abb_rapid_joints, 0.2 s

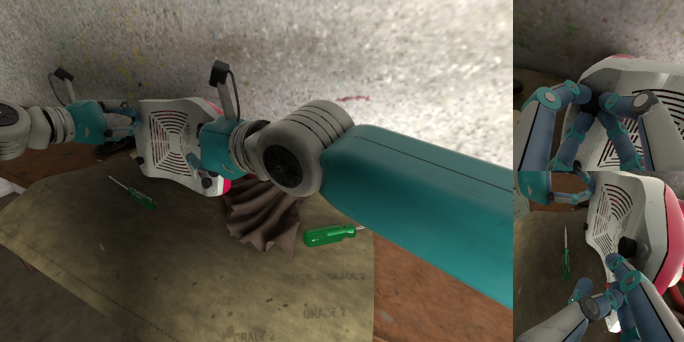R joints 51 -8 -60 68 29 -24 146, 436 275 154, 35 87 -34, 57 -49 -66, 0, tips 0 20 112, 18 0 130, 0 24 130, -18 0 130. L joints 1 17 31 98 68 -44 106, 507 500 140, 97 -12 -22, 15 -42 89, 11, tips 0 9 122, 18 0 123, 0 -15 122, -8 0 122. Torso joints 432. Head 26 31. Camera 157 39 327, 77 37 -52, 44 -90 0
T_ROB_R: MoveAbsJ [50.6,-7.7,-59.9,67.7,28.6,-24.1,145.5], vmax, fine, tool0;
T_ROB_R: g_MoveTo 0.0;
T_ROB_R: Set_thumb [0.0,20.3,112.5];
T_ROB_R: Set_index [17.9,0.0,130.4];
T_ROB_R: Set_middle [0.0,23.5,130.4];
T_ROB_R: Set_ring [-17.7,0.0,130.3];
T_ROB_L: MoveAbsJ [1.1,17.4,30.6,97.8,67.6,-44.0,105.6], vmax, fine, tool0;
T_ROB_L: g_MoveTo 10.6;
T_ROB_L: Set_thumb [0.0,9.5,121.5];
T_ROB_L: Set_index [17.9,0.0,122.9];
T_ROB_L: Set_middle [0.0,-14.5,122.2];
T_ROB_L: Set_ring [-7.8,0.0,121.6];
Set_torso [431.9];
Set_head [26.0,31.5];

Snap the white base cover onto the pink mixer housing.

T_ROB_R: MoveAbsJ [50.7,-7.7,-60.0,67.5,28.9,-24.0,145.4], vmax, fine, tool0;
T_ROB_R: Set_thumb [0.0,21.1,111.1];
T_ROB_R: Set_index [18.2,0.0,130.1];
T_ROB_R: Set_middle [0.0,20.4,129.8];
T_ROB_R: Set_ring [-17.8,0.0,130.3];
T_ROB_L: MoveAbsJ [1.3,17.4,30.5,97.5,67.7,-43.9,105.5], vmax, fine, tool0;
T_ROB_L: g_MoveTo 0.0;
T_ROB_L: Set_thumb [0.0,1.5,117.6];
T_ROB_L: Set_index [2.9,-2.0,115.9];
T_ROB_L: Set_middle [1.0,0.5,115.2];
T_ROB_L: Set_ring [1.1,-2.0,117.7];
